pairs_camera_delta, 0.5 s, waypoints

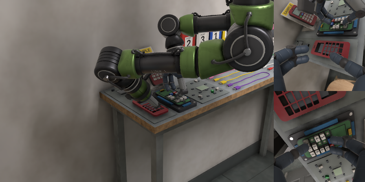R 131 12 1146, -2 84 54, -35 -51 78, 40, tips 0 -29 129, 12 28 131, -12 28 131. L 26 4 1052, 20 11 97, 69 68 -22, 40, tips 0 29 130, 12 -28 131, -12 -28 131. Base. Camera 534, -3 -90 -42

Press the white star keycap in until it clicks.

R: position x=-3 y=+9 z=+3 rotation rx=-0.2 ry=-4.4 rz=-1.7 grip=+1 thumb thumb_x=+0 thumb_y=+0 thumb_z=+0 index index_x=+0 index_y=+0 index_z=+0 middle middle_x=+0 middle_y=+0 middle_z=+0 | L: thumb thumb_x=+0 thumb_y=+0 thumb_z=+0 index index_x=+0 index_y=+0 index_z=+0 middle middle_x=+0 middle_y=+0 middle_z=+0 | base forward=+0 left=+0 turn_left=+0.0
